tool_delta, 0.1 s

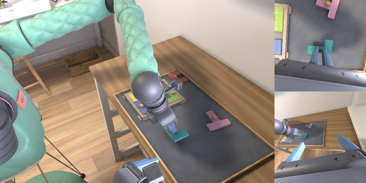R 28 460 276, 63 52 58, 65 6 -75, 110. L 54 632 580, 33 94 12, 36 0 -93, 13. Camera 1460, -6 63 78, 100 9 0

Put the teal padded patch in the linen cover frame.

R500500500 L512469488490500527487
